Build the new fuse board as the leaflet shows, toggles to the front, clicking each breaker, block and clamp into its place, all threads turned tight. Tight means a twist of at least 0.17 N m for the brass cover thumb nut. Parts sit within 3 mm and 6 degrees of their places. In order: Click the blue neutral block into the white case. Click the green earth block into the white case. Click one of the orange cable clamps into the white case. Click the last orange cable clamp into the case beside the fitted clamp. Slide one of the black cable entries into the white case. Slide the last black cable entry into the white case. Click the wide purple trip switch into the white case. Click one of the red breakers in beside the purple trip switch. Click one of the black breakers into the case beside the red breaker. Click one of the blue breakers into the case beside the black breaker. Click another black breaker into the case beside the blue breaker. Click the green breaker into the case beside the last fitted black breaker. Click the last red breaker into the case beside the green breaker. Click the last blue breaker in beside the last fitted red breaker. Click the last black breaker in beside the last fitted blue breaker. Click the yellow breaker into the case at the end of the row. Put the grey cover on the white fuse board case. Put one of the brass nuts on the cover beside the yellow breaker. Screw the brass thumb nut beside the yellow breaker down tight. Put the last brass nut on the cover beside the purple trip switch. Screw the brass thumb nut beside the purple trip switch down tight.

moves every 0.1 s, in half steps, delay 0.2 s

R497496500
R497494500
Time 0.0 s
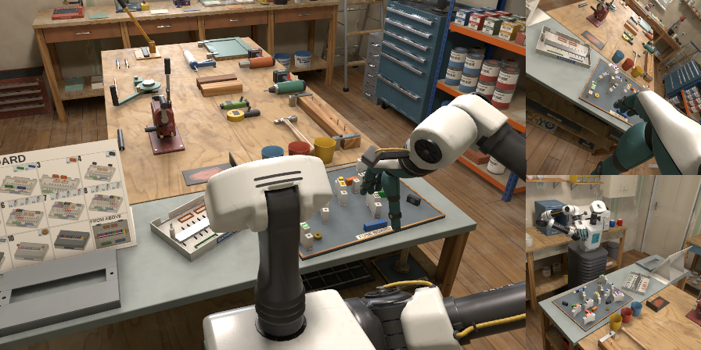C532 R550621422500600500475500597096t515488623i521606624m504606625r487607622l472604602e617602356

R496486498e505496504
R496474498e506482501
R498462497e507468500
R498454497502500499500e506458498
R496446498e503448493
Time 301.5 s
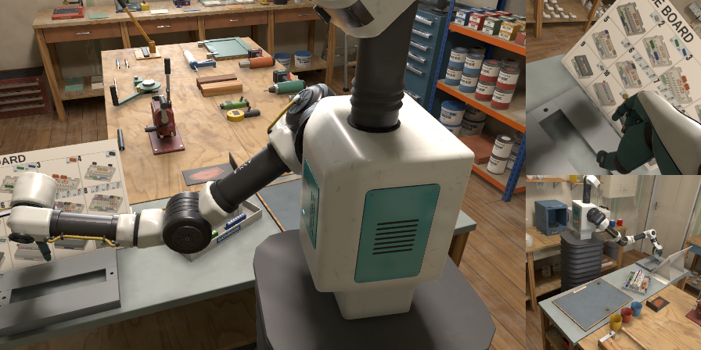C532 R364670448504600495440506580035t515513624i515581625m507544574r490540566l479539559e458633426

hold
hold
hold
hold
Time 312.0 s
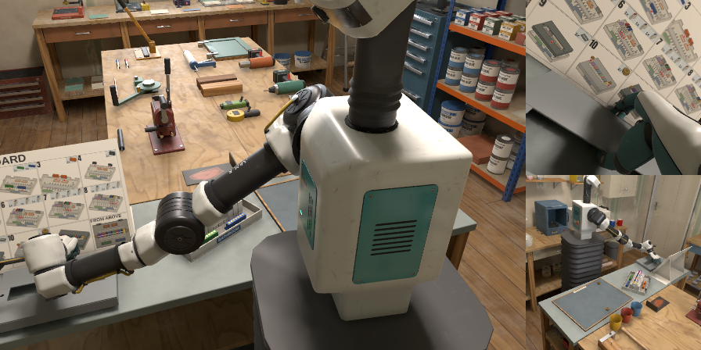C532 R366695457495598517470483594058t515514624i524586625m506586625r490540561l479540555e455631423

Rt499500500i501500500m500499500l500501499
Rt499500500m500499500r499501501l500501501
Ri500499500m500499500r499500502l500500502
Rt500504500m500498500
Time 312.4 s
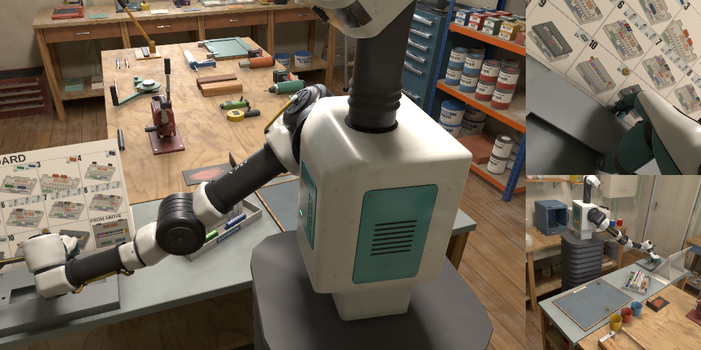C532 R367695457495599516470483594064t515508624i524587625m506587625r490541559l479541553e455631423

R502494499t500506500i499498500m500497500
Rt500503500i500499500m500498500
Rt500499500i501500500m500501500r500500499l500500499
Rt500497500i501502500m500502500
Rt500495500i500505500m500505500
Rt500490500i500509500m500509500r500500502l500500501
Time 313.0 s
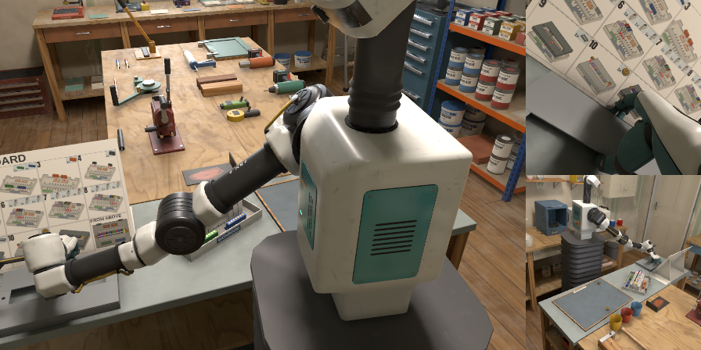C532 R366695457495599516470483594066t515507624i524588625m506588625r490541560l478540554e455631423

Ri499506500m500506500l500500503
Rt500495500
Rr500500502
Rr500500502l500500502
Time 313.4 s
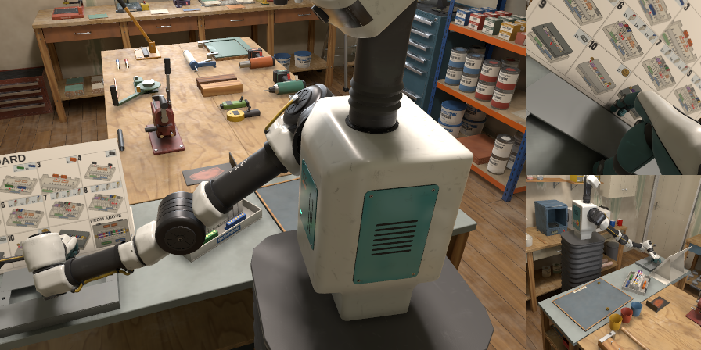C532 R366694457495599516470483594083t514497624i524596625m506596625r490541561l478540556e455631423

Rt501501500r500500502
R503494498r500500502
Rr500500502
R503494498493500497500l501499501
R503496500480500492500r500499501
R501494502469500490500
